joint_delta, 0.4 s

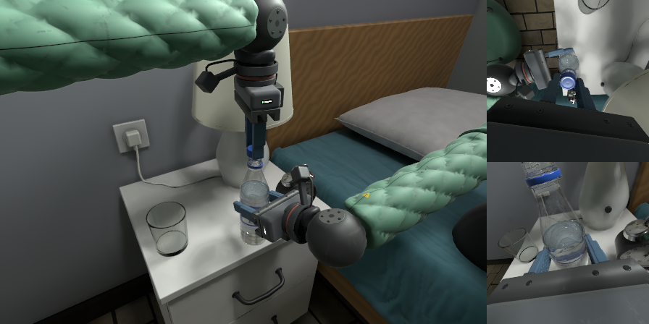R joints 53 53 -92 127 -24 -75 97, 687 -175 102, 96 2 -28, 2 -100 0, 59. L joints 86 13 -90 100 85 -89 155, 678 -172 238, 0 -1 -100, 93 -37 1, 30. Torso joints 465. Camera 333 112 484, 68 -51 -53, -60 -80 0

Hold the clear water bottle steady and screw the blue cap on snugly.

R500500500500501500499498 L496496498492500500496470
